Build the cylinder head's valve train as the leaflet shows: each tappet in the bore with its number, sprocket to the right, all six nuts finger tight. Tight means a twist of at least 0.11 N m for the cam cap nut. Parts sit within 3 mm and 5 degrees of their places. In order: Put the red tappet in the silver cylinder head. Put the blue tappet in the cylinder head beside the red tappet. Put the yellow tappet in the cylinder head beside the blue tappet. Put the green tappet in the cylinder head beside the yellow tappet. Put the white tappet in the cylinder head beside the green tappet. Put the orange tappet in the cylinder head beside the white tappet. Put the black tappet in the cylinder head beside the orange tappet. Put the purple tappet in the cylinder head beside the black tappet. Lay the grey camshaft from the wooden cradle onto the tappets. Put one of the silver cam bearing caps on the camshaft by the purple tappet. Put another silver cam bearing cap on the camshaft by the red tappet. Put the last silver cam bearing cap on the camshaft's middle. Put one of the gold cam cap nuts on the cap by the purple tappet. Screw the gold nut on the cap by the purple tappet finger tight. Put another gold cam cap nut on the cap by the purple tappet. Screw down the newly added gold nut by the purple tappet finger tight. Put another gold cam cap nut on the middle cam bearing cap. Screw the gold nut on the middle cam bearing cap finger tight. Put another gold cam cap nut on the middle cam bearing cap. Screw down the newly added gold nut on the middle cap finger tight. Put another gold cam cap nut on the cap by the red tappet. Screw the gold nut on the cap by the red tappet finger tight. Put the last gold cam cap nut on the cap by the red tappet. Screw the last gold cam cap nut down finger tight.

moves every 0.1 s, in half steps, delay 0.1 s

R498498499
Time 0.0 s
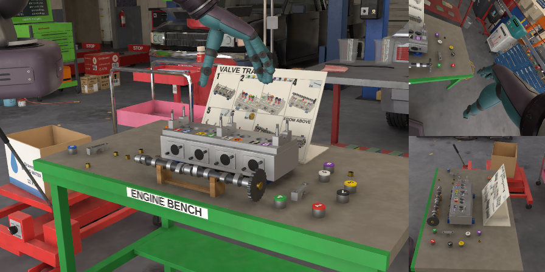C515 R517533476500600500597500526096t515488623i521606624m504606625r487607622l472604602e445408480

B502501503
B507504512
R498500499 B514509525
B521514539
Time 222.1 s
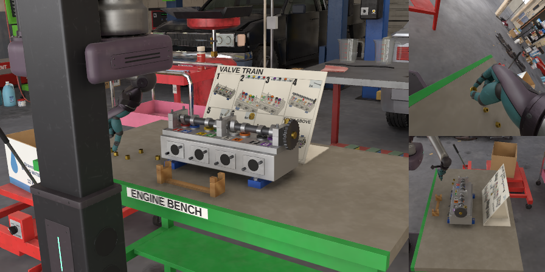C515 R431603605500600501401500510002t515535624i516559625m506544567r490540559l479540554e395492595

R624454461497422501500m500500497r500501498l500501498
R580470473497448501500e522538513
hold
Rm500501498r499501499l500501499
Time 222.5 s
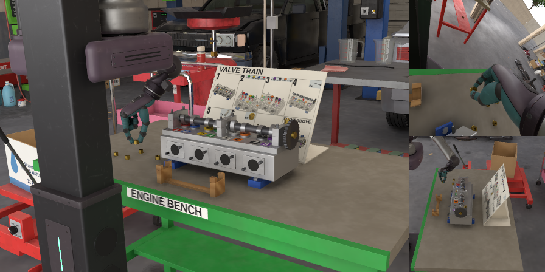C515 R450596600500600500404500471002t515535624i516559625m507544564r490541557l479541552e401499600

hold
R501500498
Rr500502499
hold
R512496495500494500500
R529490490500480500500
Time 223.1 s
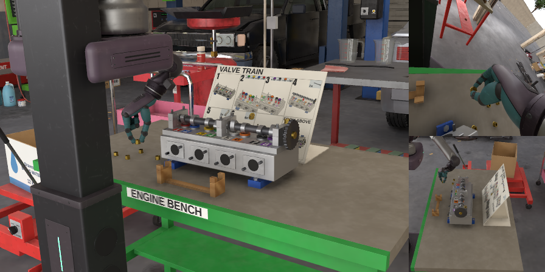C515 R450596599500600500405500469002t515535624i516559625m507545562r490543556l478542551e401501599

R551482483500464500500e524494519
R571476475500450500500
R593468470500434500500e538490528
R619462463500416500500e535500524
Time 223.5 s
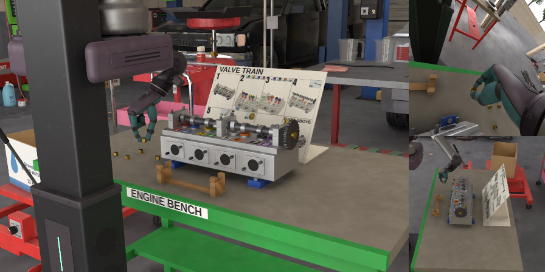C515 R457594597500600500411500454002t515535624i516559625m507545562r490543556l478542551e404501602

R637456458500402500500e531514518
R648454453500394500500e523536507
R651454452498390499500e512542499
R651454452498390499500e511546496
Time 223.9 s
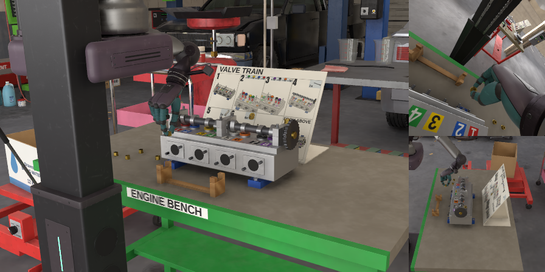C515 R478587591500600501445500416002t515535624i516559625m507545562r490543556l478542551e410503605

R651454452499392497500e511542496
R654456451499394497500e522530504
R654458451499396497500
R655460449499400497500
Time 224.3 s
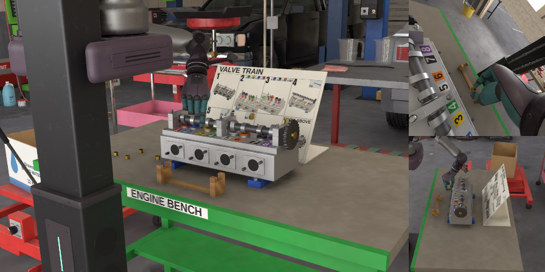C515 R503580584499600501504501400002t515535624i516559625m507545562r490543556l478542551e413509605

R655462449499406497500
R655464449499412497500e590504535
R648472453499422497500e607504535
R636480456500434496500e612502531
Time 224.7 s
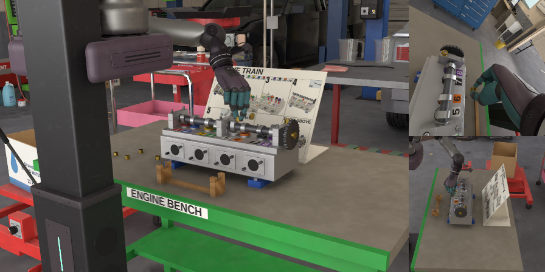C515 R528574576498600500555501417002t515535624i516559625m507545562r490543556l478542551e424510610

R611492461500450496500e600504523
R579506470502464496500e576508513
R549512482502478496500
R525510490
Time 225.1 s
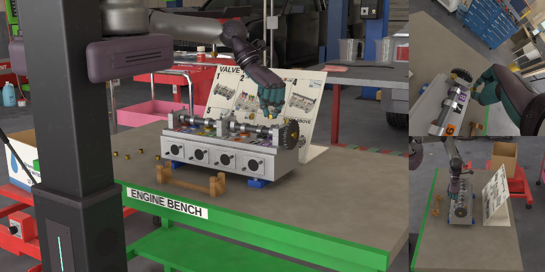C515 R547572570499600499579500438002t515535624i516559625m507545562r490543556l478542551e442510615

hold
hold
hold
hold
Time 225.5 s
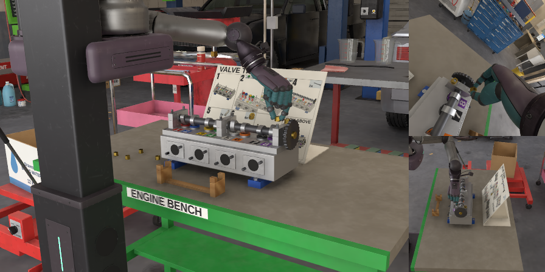C515 R550574569500600500582500442002t515535624i516559625m507545562r490543556l478542551e445511615

hold
R500504496
R498508495
R498508495
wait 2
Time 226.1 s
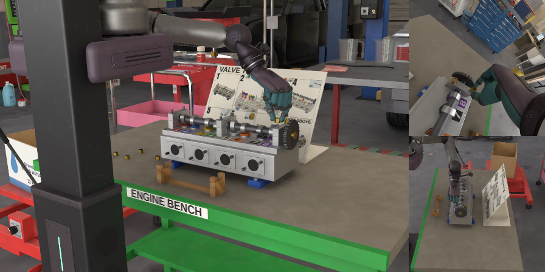C515 R550575569500600500582500442002t515535624i516559625m507545562r490543556l478542551e444512615

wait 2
R502504496
R502508496
R502512496
R499512497
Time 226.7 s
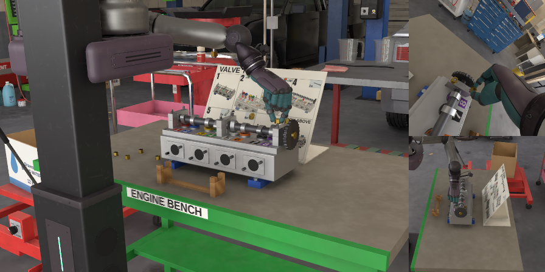C515 R550575569500600500582500442002t515535624i516559625m507545562r490543556l478542551e444512615

R499510497
hold
R501502498500508500500
R501502498500520500500
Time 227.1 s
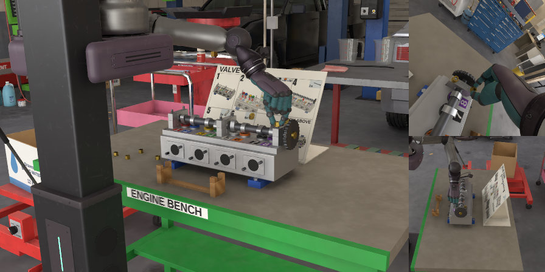C515 R550577569500600500582500442002t515535624i516559625m507545562r490543556l478542551e444513614

R501502498502542501500
R501502498502566501500e523502503
R499502497500588500500
R498500499499606502500t504511497e561514499
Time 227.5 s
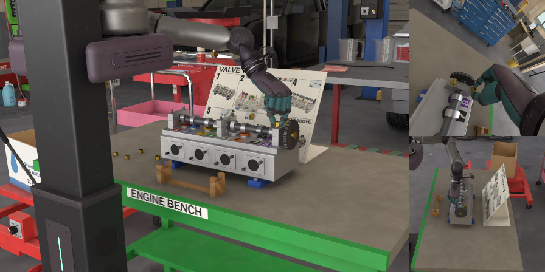C515 R550577569500600501569501428002t514535624i516559625m507545562r490543556l478542551e446512615

R498500499499622502500
R500500500499634502500
R501502498497642501500e635480493
R501500498499646502500
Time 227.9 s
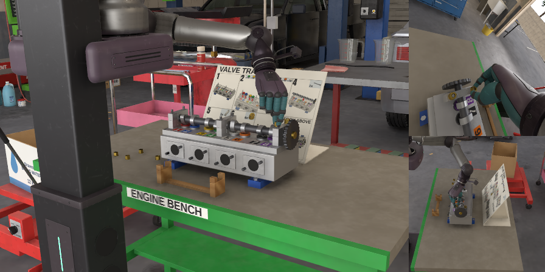C515 R550577569500600501512501401002t516535624i516559625m507545562r490543556l478542551e458513615

R501500498499650502500t501509497
R501500498502650501500e653446466
R501502498501650503500e655414456
R501500498502650501500e650390445
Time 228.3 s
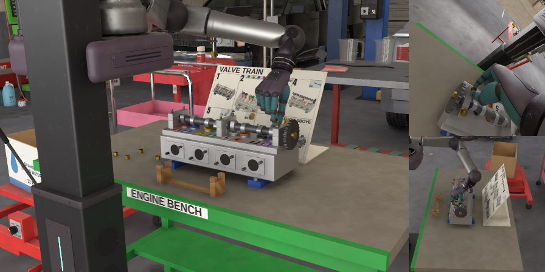C515 R550577569501600500434500425002t516535624i516559625m507545562r490543556l478542551e482507612

R503500499502652501500e637386436
R502500501502652501500e614398432
R500500500502652501500
R500498500502652501500
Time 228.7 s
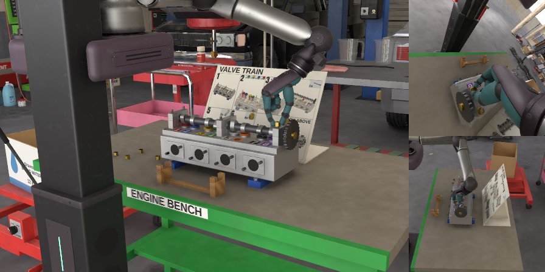C515 R550577569501600499400501500002t515535624i516559625m507545562r490543556l478542551e504490603

R501500498502652501500
R501500498503650499500t503511497
R501500498503650499500e508446484
R501500498503650499500
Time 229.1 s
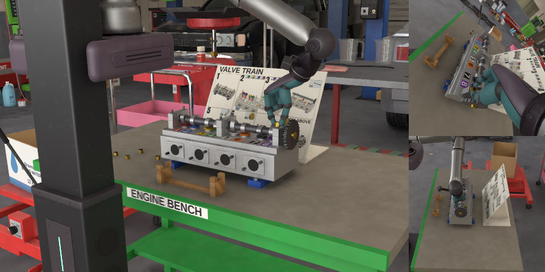C515 R550577569500600499435501576002t515535624i516559625m507545562r490543556l478542551e512480596

R499500497503650499500
R499498497500650500500e468440511
R498498499500648500500
R498500499500648500500e435442532
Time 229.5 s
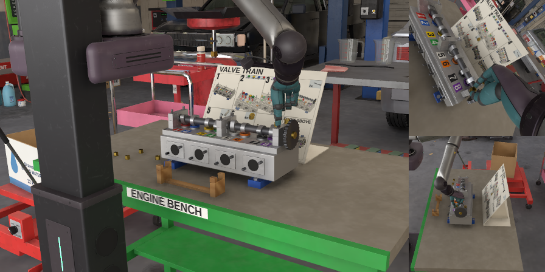C515 R551577569500600500515500599003t516534624i516558625m507545562r490543556l478542551e511470595

R496500498499648497500
R496500498499650497500t501512496i501493497e404446542
R496498498498650499500e395450542
R496498498500650500500
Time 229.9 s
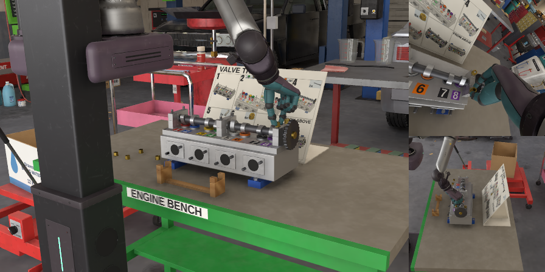C515 R551577569500600500584500554003t516533625i516557625m507545562r490543556l478542551e499460600

R498498499498650499500
R497498501498650499500
R497500501498650499500
R496500503500648500500e448538532
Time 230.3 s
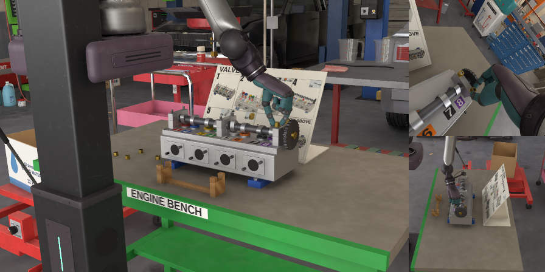C515 R551577568500600500596500471003t515533624i516557624m507545562r490543556l478542551e484454606

R498500504500648500500
R501498503499648502500t502513496i501493498
R501498503499650502500e554554500
R502498501499648502500
